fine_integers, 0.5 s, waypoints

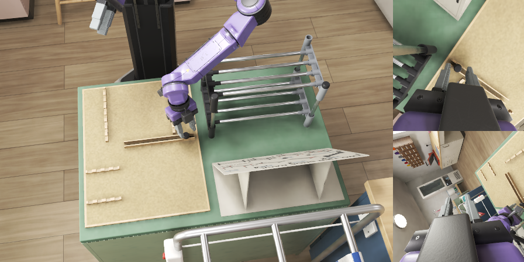R 414 -64 413, 86 -30 -42, -34 29 -90, 32. L 564 190 76, 22 16 -96, 57 -82 -1, 38. Base. Camera 1256 228 1357, -47 0 -88, -2 100 1
41393,-6406,41303,-11193,18786,-10753,3225,56355,18981,7641,-28877,-9080,-3917,3846,0,0,0

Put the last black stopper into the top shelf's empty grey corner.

41391,-6410,41303,-11185,18788,-10751,3225,56430,19010,4254,-28869,-9075,-4046,3846,-3,-1,0
